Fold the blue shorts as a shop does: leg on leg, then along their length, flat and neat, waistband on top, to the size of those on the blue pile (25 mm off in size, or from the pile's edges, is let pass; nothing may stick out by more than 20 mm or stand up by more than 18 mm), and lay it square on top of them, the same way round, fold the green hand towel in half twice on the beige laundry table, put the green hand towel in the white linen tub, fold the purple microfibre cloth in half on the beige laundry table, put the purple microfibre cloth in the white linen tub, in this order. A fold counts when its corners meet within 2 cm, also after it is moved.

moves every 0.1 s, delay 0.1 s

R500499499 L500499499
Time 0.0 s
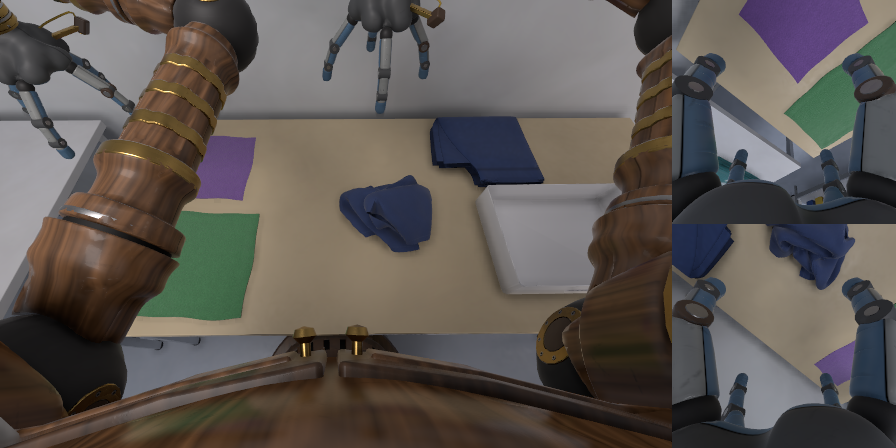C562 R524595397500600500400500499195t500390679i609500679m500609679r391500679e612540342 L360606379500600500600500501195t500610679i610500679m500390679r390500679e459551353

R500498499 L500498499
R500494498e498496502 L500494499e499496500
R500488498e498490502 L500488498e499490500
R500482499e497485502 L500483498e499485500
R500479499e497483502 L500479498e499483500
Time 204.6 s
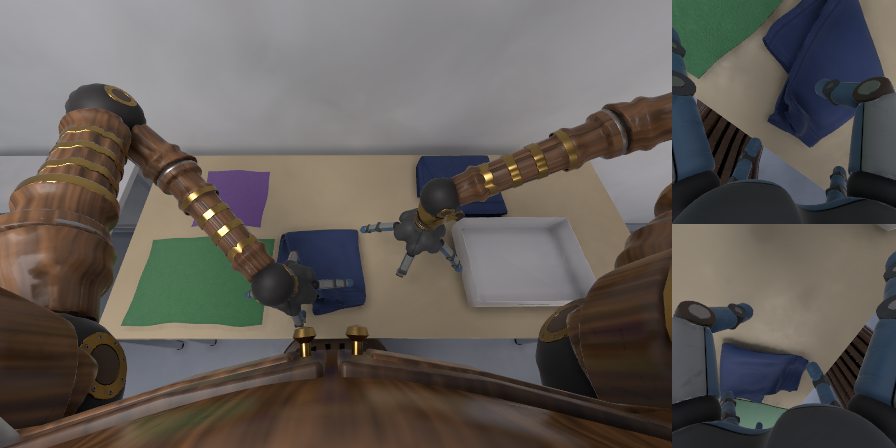C562 R555687327500600499456499410114t500433679i644500659m500566679r357500659e639555325 L475694300506597522492478597115t500568679i645500658m500434678r356500660e400582348

R503498508500497500500t500516497i495500504m500479496r505500504 L512505497506510501500m500505500
R502498507500497500500t500504500i501500499m500497500r499500499 L511505497505510501500t500489499i498500502m500516498r504500504
R503498507500497500500 L511505498505509501500t500498500i501500499m500501500r499500499
R503497508501497500500t500497502m500506502 L510505498506509501500t500496500m500502501
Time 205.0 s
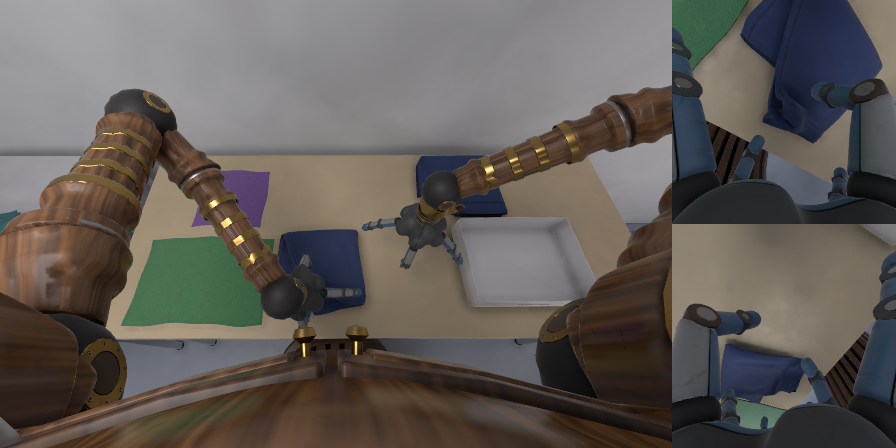C562 R556686330500600499461499408095t500442678i643500660m500556678r357500660e638552325 L480697300508595529507470595099t500561678i644500660m500443678r356500659e411586350

R502497507501498500500 L509506497506509501500t500497500m500504500r499500499
R502498506500498500500t500502500m500498500 L508506497505509501500t500489498i498500501m500517497r500501500e512512499
R502498506500497500500t500503499m500496499 L507505498505509501500t500497500i502500498m500503500r496500496e496519494
R502498507500497500500t500511498i495500504m500485497r504500504 L506505499505509501500t500498500m500502500e485525489
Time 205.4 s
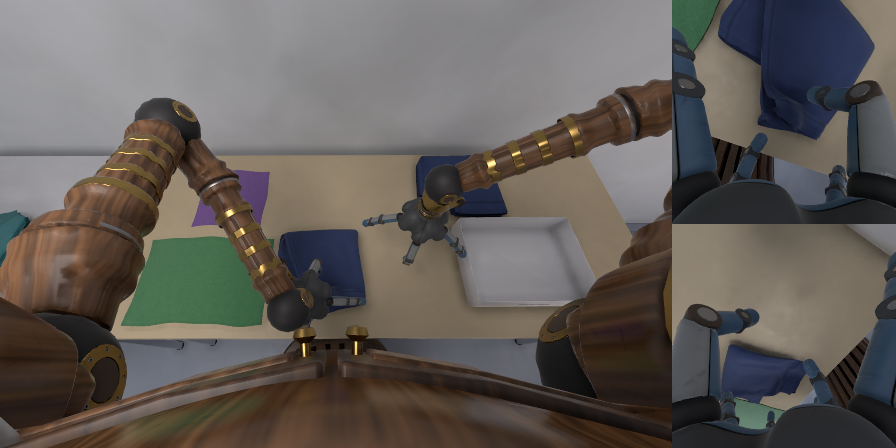C562 R558685334500600499464499407098t500441679i646500658m500559679r355500658e637549325 L484699299511593535521463591084t500554678i641500662m500451677r359500662e420591351

R502498507500498500500t500504500i501500500m500496500r499500500 L504505499505507501500t500489498i502500498m500514497r498500498e480526487
R502498507500498500500t500503501m500497501 L503504499504505500500t500497501i504500496m500502501r495500496e482521487
R502498506500497500500t500501501i502500499m500498501r499500499e500498500 L502504498502503500500t500498502e488513492
R502498506500497500500t500510498i494500505m500486497r502500502e503503497 L502505498t500498500i505500496m500503500r496500496e495506496
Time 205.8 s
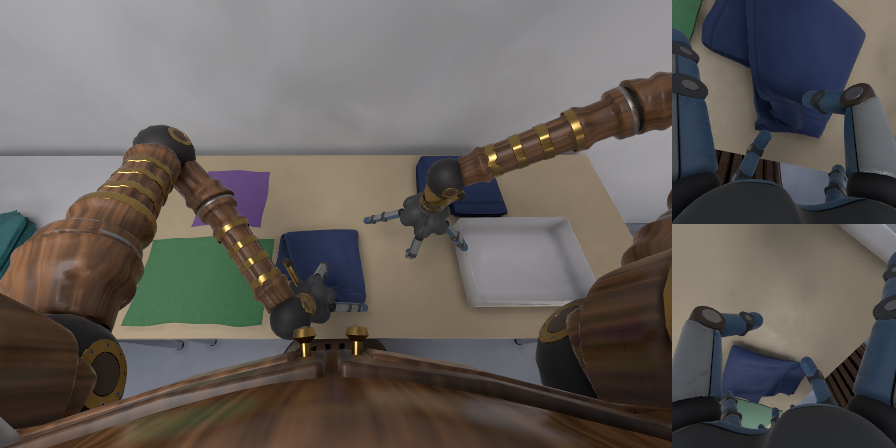C562 R559685337500600499468499405085t500447679i646500657m500552678r355500659e637547325 L487701299514591540530458586075t500550678i640500663m500455677r358500661e414603345

R503498506t500503500i499500500m500497500r498500498 L503505499t500486496i502500498m500520494r501500500e498504498
R503498505501498500500t500504499i501500499m500495499r499500498 L502505500t500496500i505500495m500503501r497500497
R501498505t500512496i502500498m500484495r501500501 L501505500t500499502
R501498505500498500500t500503501i506500495m500500502r497500497 L501505499t500498500i504500496m500502500r495500495
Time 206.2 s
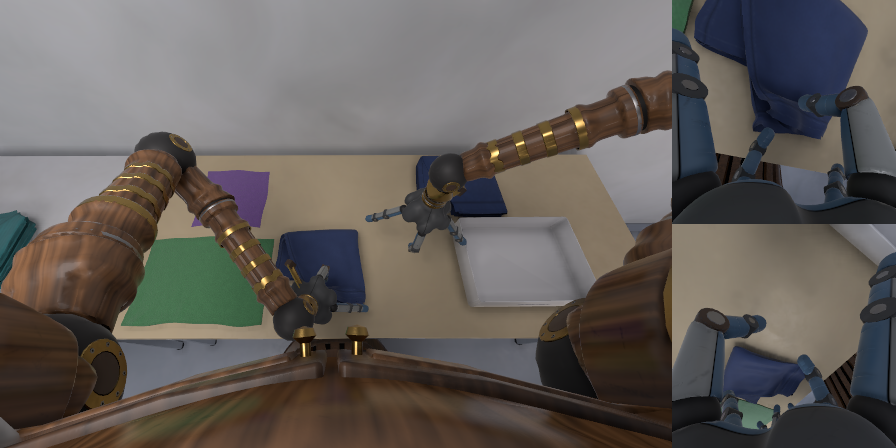C562 R561684340500600500472499404070t500454677i641500662m500543677r358500661e638546323 L488704300513591540530458586060t500543677i640500662m500463677r360500663e413605344

R501498504500498500500t500502500i504500496m500497500r497500497 L501505499t500486495i501500499m500520492r499500499e497503498
R501498504500498499500t500495503m500509504r495500496 L501504499t500497501i506500495m500502501r495500496e494504497
R501498504500498499500i505500496 L500504499t500501503e493504496
R501498504i505500496 L500504500t500503502i506500495m500495503e493504496
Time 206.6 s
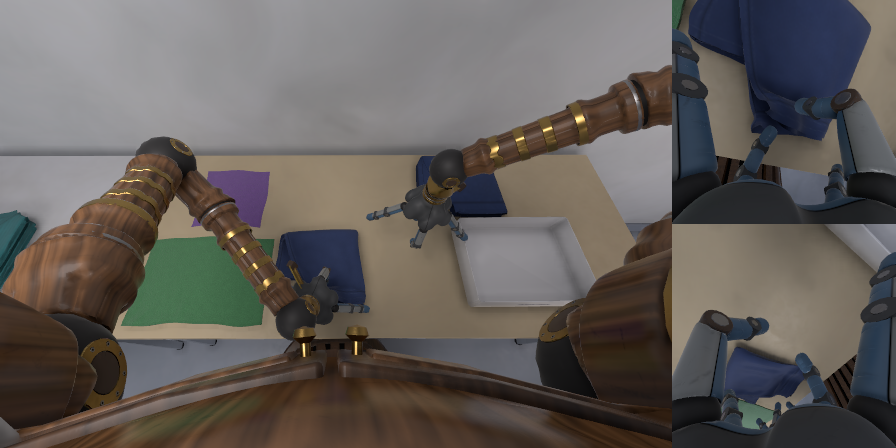C562 R562684343500600499475499403065t500457678i641500662m500542678r356500660e637545324 L489706300514591540530458586048t500536677i641500662m500469676r359500662e413608343

R501499503500499500500m500502500 L500504500t500500501i503500497m500496501r496500496e492504496
R501499502 L500504499i501500499e491506495
R500499501501499500500 L499502499r497500497
Lr496500496
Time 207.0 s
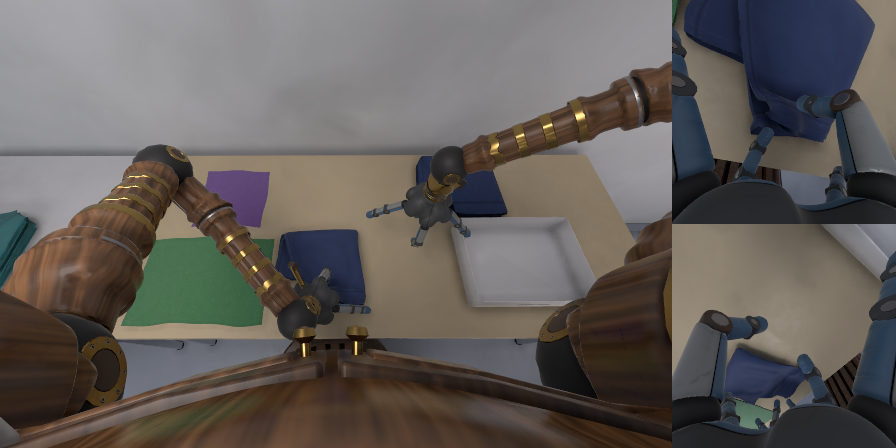C562 R563684344500600499476499403070t500455679i646500658m500545679r354500657e637544324 L489708300514591540530458586055t500538679i646500658m500463678r357500660e410611341

R499499499500500500500
Lr497500497
hold
L499500499
Lr497500497
hold
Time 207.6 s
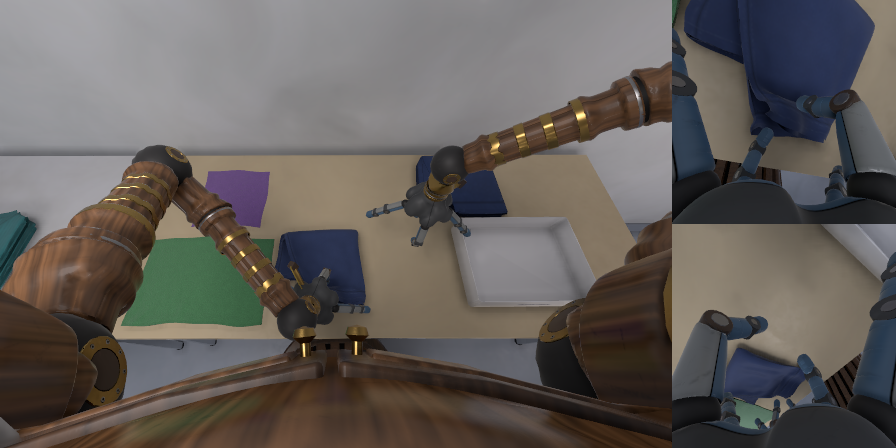C562 R562684345500600499476499403070t500455679i646500658m500545679r354500657e637544324 L489708300514591540530458586056t500538679i646500657m500462678r358500661e410611340

R498499499
Lr497500497
hold
Lr497500497
Lr497500497
L500502499r497500497
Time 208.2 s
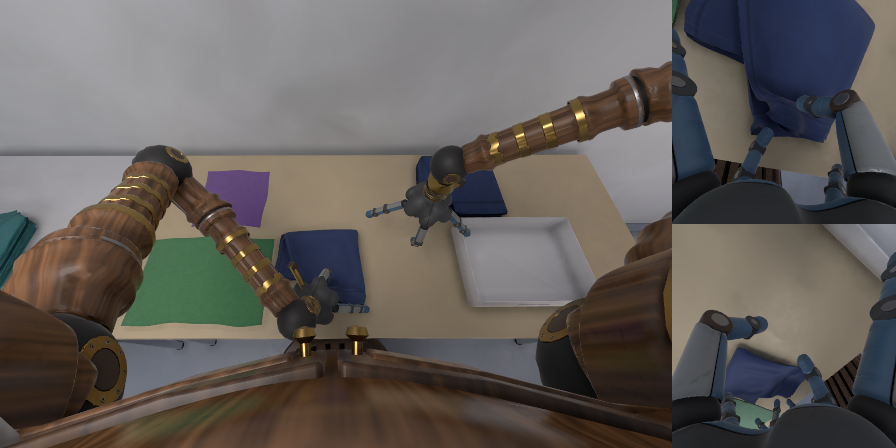C562 R562683345500600499476499403070t500455679i646500658m500545679r354500657e637544324 L489708300514591540530458586056t500538679i646500657m500462678r361500663e410611340

L501505499r497500497e496503498
L502508499e494508494
R499499498 L503509499r495500496e495509493
L503510498e496510493
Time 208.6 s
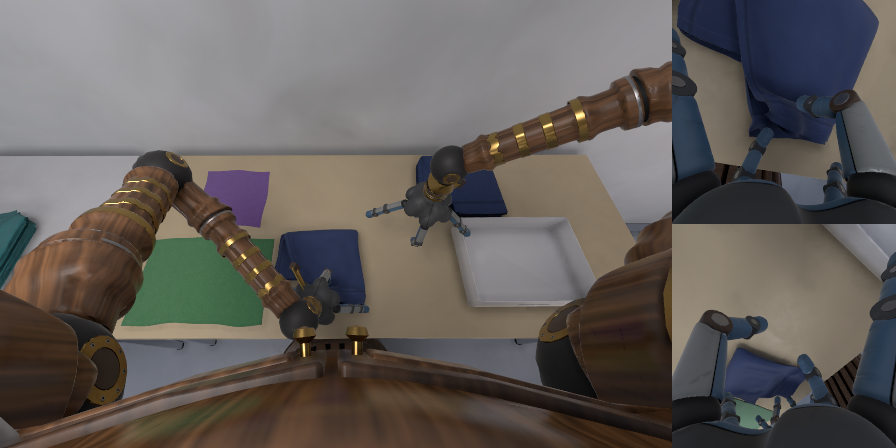C562 R562684345500600499476499403070t500455679i646500658m500545679r354500657e637544324 L490711300514591540530458586056t500538679i646500657m500462678r363500665e409613339

L503509499r494500495e496508494
L502506499r495500496e496505496
L500502499r496500496
hold
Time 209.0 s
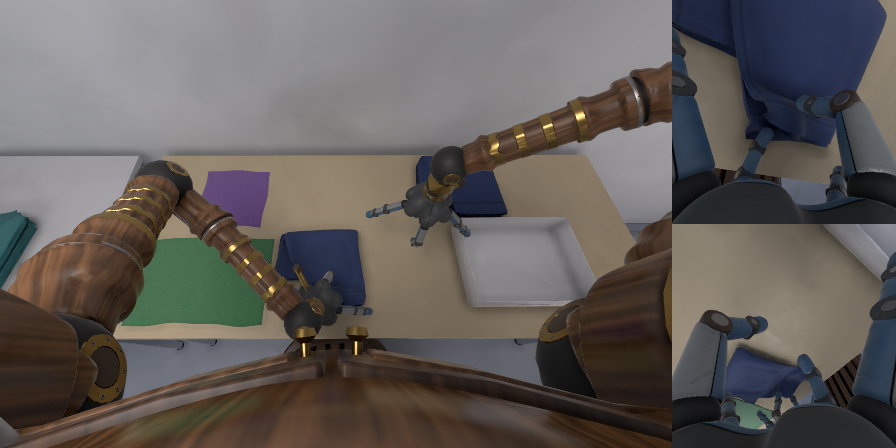C562 R562684344500600499476499403070t500455679i646500658m500545679r354500657e637544324 L491714300513591540530458586056t500538679i646500657m500462678r357500660e408617336

Lt500497499m500502500r498500498
L499500499t500496498i499500501m500503499
Lt500490496i496500503m500513495r504500504
Lt500499500i499500500m500501500r499500500
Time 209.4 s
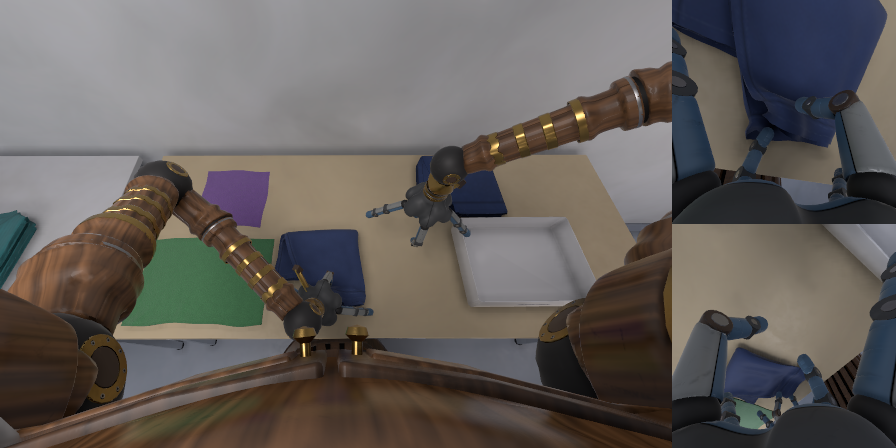C562 R562684344500600499476499403070t500455679i646500658m500545679r354500657e637544324 L491714300514591540530458586050t500534678i646500658m500465678r354500658e408617336

Lt500495498i498500502m500508497r503500503
Lt500504502i503500498m500495503r498500498
Lt500501502m500497503
L500500500t500501501m500499501r498500498
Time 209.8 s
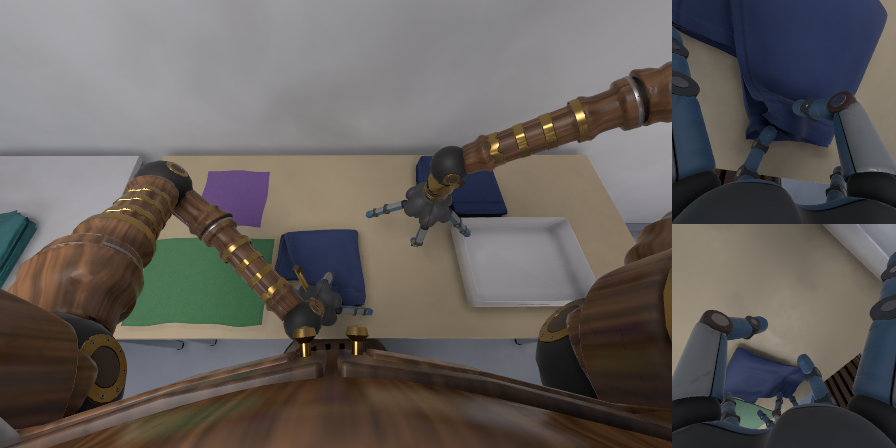C562 R562684344500600499476499403070t500455679i646500658m500545679r354500657e637544324 L491714300514591540530458586044t500532677i645500658m500469677r356500660e408617336

Lt500491496i497500502m500513494r501500501
L499500499t500497499i499500500m500504498r498500498
L499500499t500494498i498500501m500509497r501500500
Lt500502503i505500495m500496504r497500497
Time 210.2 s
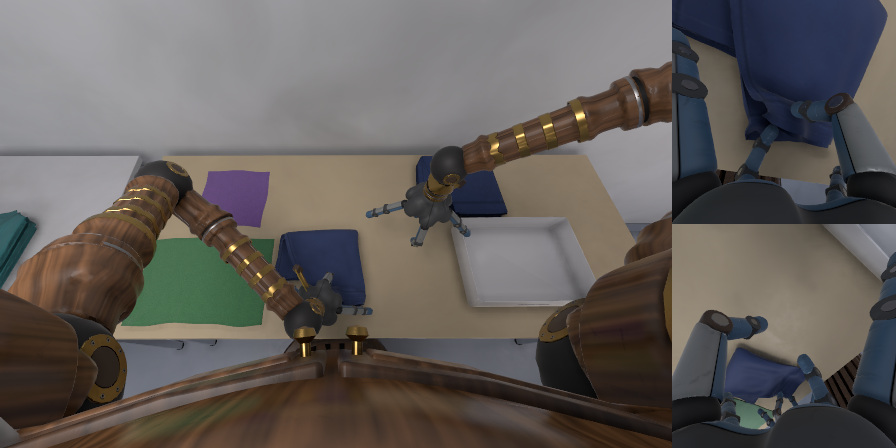C562 R562684344500600499476499403070t500455679i646500658m500545679r354500657e637544324 L491714300514591540530458586034t500528676i640500663m500474675r357500661e408617336

Lt500495498i505500496m500508497r498500498
L499500499t500484492i502500499m500523488r499500499
Lt500478488i496500503m500530481r504500503
L499501499i492500506m500522486r506500505
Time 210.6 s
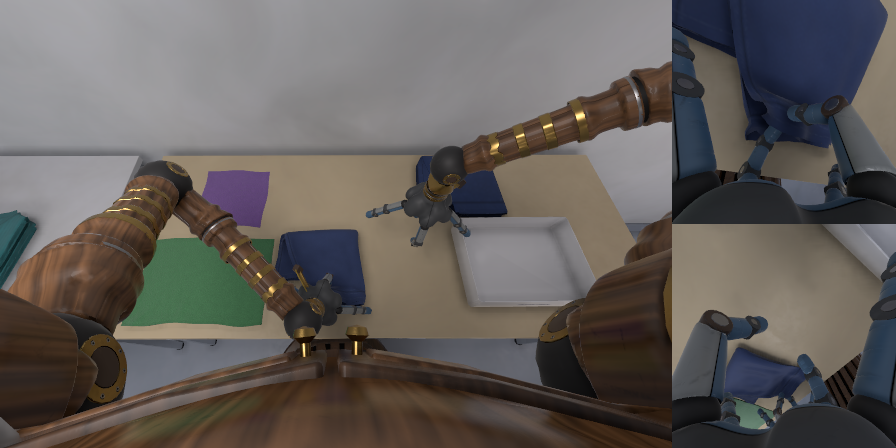C562 R562684344500600499476499403070t500455679i646500658m500545679r354500657e637544324 L491715300514591540530458586007t500516672i641500662m500489669r361500664e408617336

Lt500490495i492500506m500513492r506500504
L500500500t500489494i492500506m500514491r504500502e496500499
L500500500t500487492i492500505m500517489r503500502
Lt500485493i495500503m500517492r507500504
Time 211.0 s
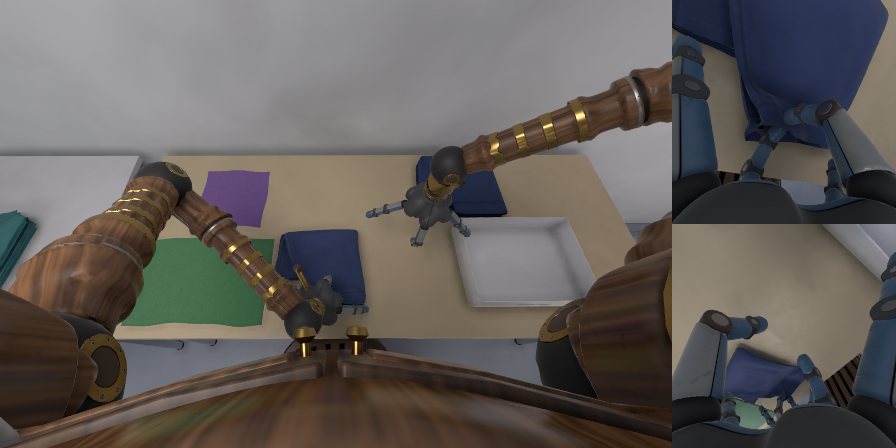C562 R562684344500600499476499403070t500455679i646500658m500545679r354500657e637544324 L492715300514591540530458586000t500513672i631500670m500495667r370500670e407618336

L499501499t500489496m500511497r508500505
Lt500489497i496500502m500509498r506500503
Lt500491497i495500503m500506500r505500502
L499500500i496500502m500504500r502500501
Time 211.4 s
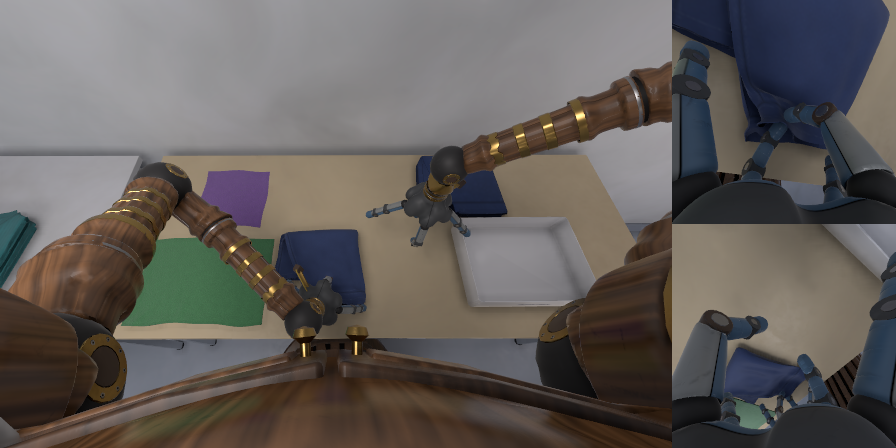C562 R562684344500600499476499403070t500455679i646500658m500545679r354500657e637544324 L492715300514591540530458586000t500513677i625500673m500494671r377500674e407618335

Lt500493497i504500497m500501501r495500497
Lt500498499i514500491m500495503r484500490
L499500499t500498500i522500484m500495504r477500484
Lt500491496i512500491m500506497r487500491
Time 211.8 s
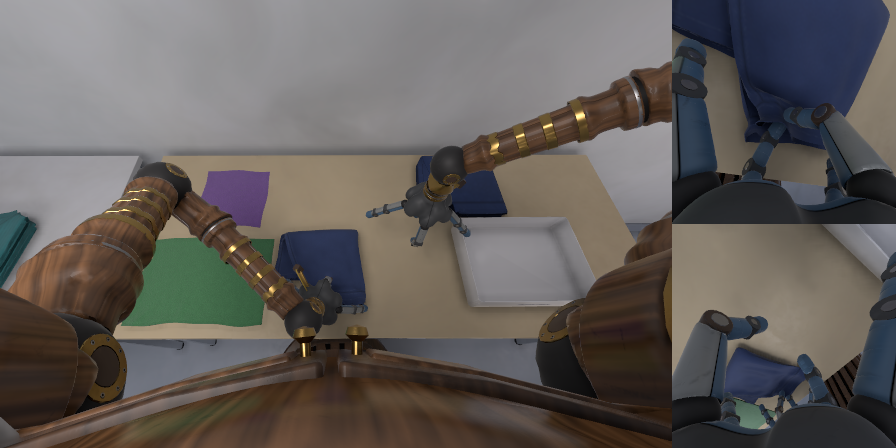C562 R562684344500600499476499403070t500455679i646500658m500545679r354500657e637544324 L491715300514591540530458586002t500512677i632500668m500491675r368500669e407618335

L499501499t500485491i498500501m500519487r502500501
Lt500483489i492500506m500523483r507500506
Lt500485491i492500506m500521486r508500506
Lt500483489i492500505m500524483r508500505
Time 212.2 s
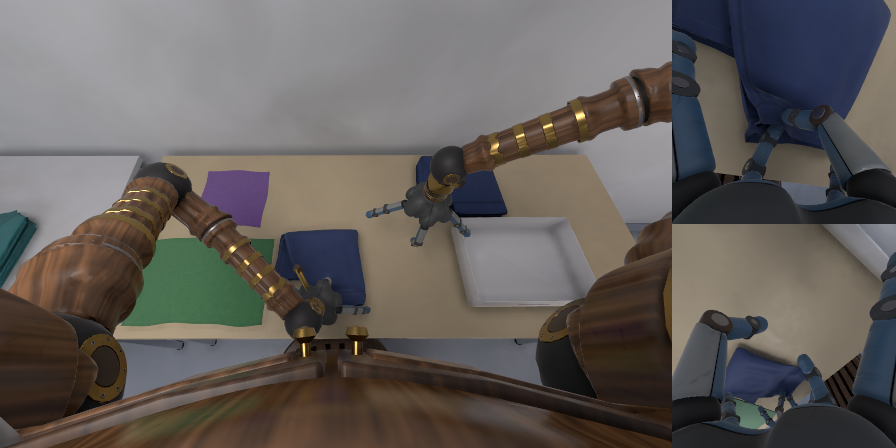C562 R562684344500600499476499403070t500455679i646500658m500545679r354500657e637544324 L491716300514591540530458586000t500510677i635500666m500491676r364500666e407618335

L500500500t500477483i492500505m500532474r507500505e496500499
Lt500476482i492500505m500534472r507500504
Li492500505r507500504
Li491500504r504500502
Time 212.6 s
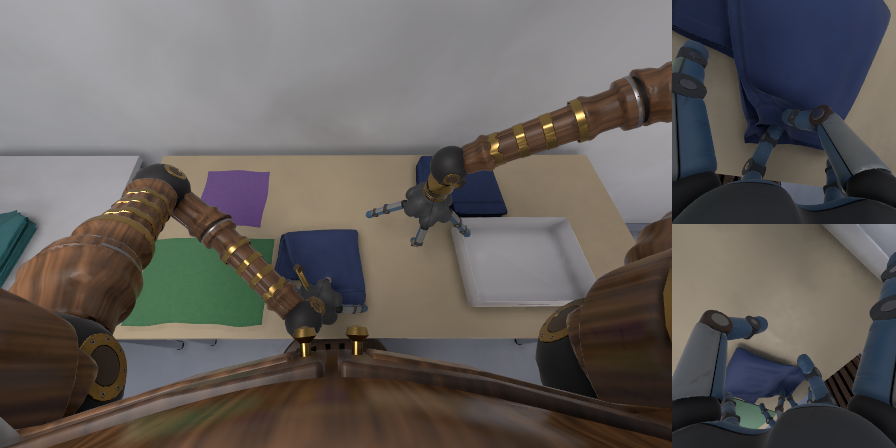C562 R562684344500600499476499403070t500455679i646500658m500545679r354500657e637544324 L492716301514591540530458586000t500509676i625500672m500490676r374500672e407619335

Li494500503r504500502
Li495500502r504500502
Lr504500502
Lr504500501
L499500498i499500501r503500501
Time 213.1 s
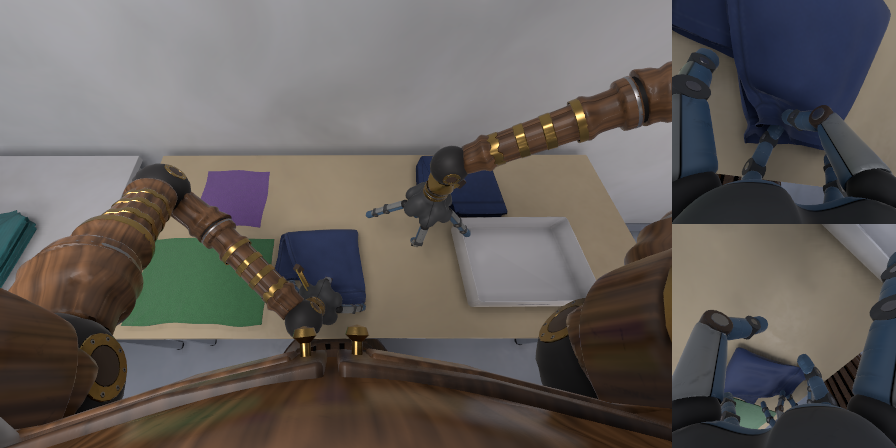C562 R562684344500600499476499403070t500455679i646500658m500545679r354500657e637544324 L492716301514591540530458586000t500509676i617500676m500490676r380500676e407619335

L498500496r503500501e486510488
L498500495e474520476
L499499495e470523470
Le473521469
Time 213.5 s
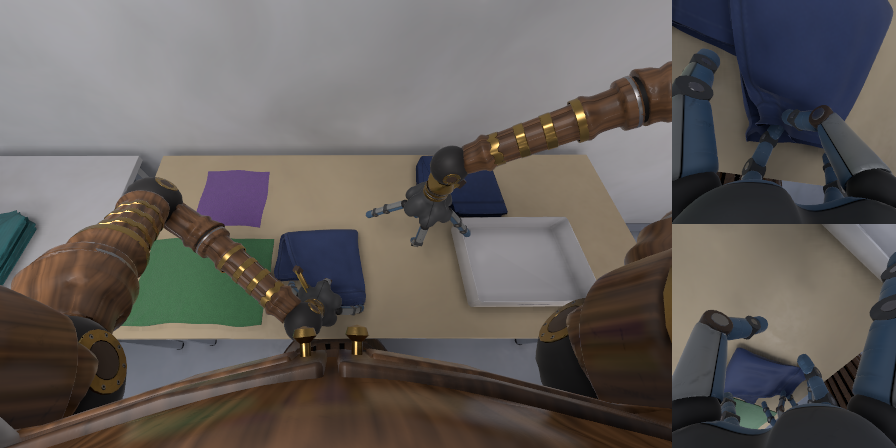C562 R562683344500600499476499403070t500455679i646500658m500545679r354500657e637544324 L491716299514591540530458586000t500509676i616500677m500490676r384500677e401623330

hold
Le494503494
hold
hold
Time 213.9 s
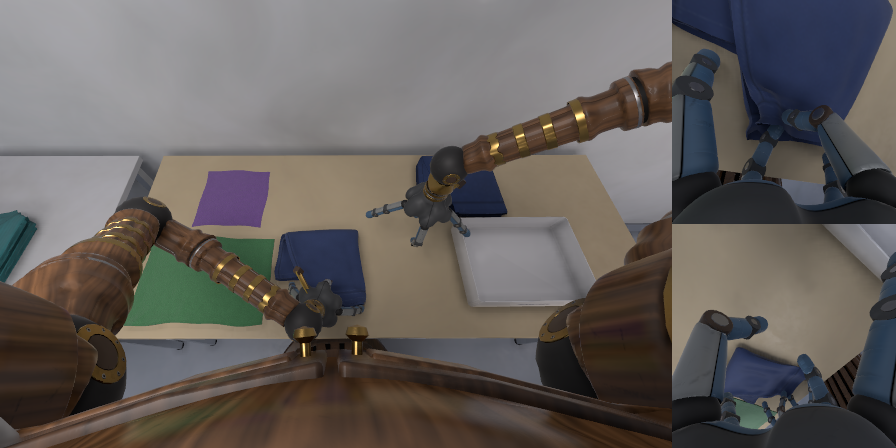C562 R562684345500600499476499403070t500455679i646500658m500545679r354500657e637544324 L492716299514591540530458586000t500509676i616500677m500490676r384500677e394629321

L499499497499500500500
L499499495497500501500
L498499494495500501500
L498500493495500501500
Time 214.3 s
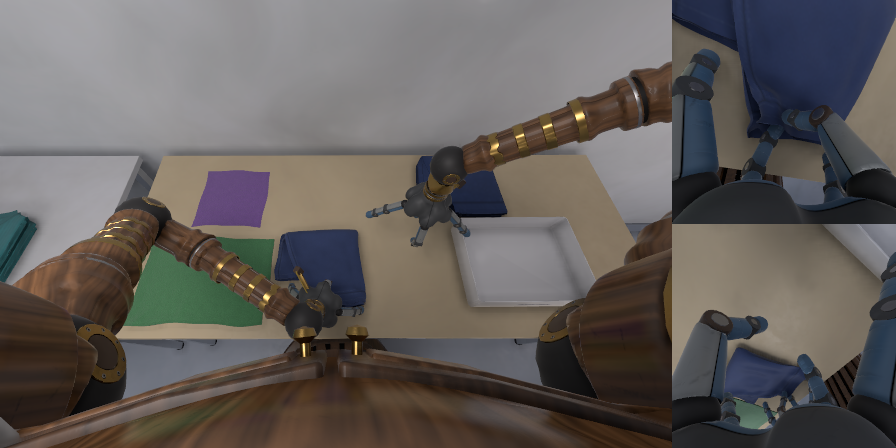C562 R562684344500600499476499403070t500455679i646500658m500545679r354500657e637544324 L491716298513592537531461587000t500509676i616500677m500490676r384500677e394629321

L498500493494500502500
L499499493494500502500
L499499495495500501500
L499500495496501501500
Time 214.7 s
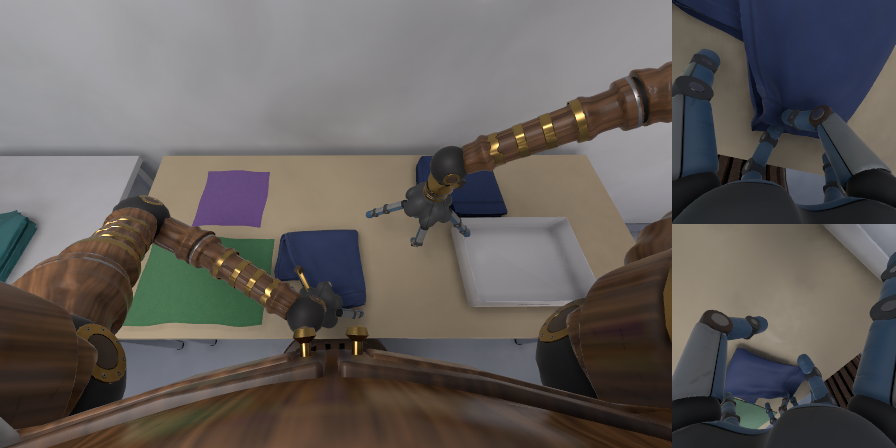C562 R562684344500600499476499403070t500455679i646500658m500545679r354500657e637544324 L491716295510595529531469590000t500509676i616500677m500490676r384500677e394629322

hold
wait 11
Lt500477483i501500499m500533473
Lt500485490i510500495m500522484r490500495
L498499498t500499498i519500489m500504497r479500488
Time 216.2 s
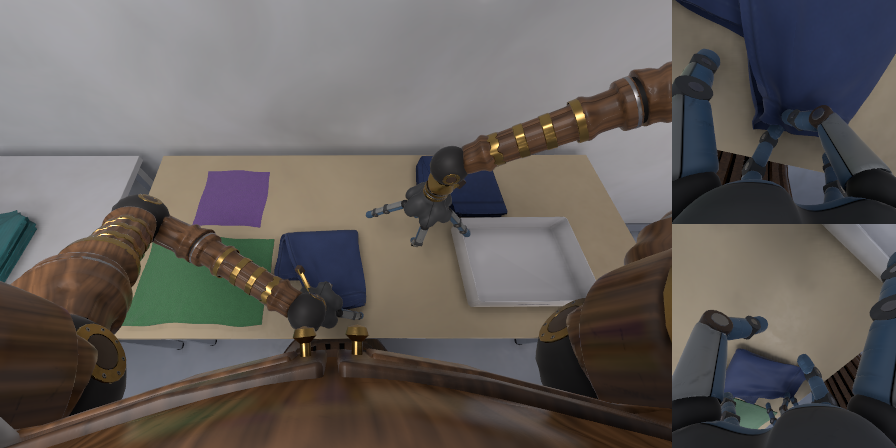C562 R562684344500600499476499403070t500455679i646500658m500545679r354500657e637544324 L491716294510596526532472590000t500509676i616500677m500490676r383500677e393628322

Lt500507502i521500487m500494502r478500486
L499500499t500508502i518500488m500492503r484500489
Lt500507503i513500490m500491504r488500491
Lt500505501m500494502
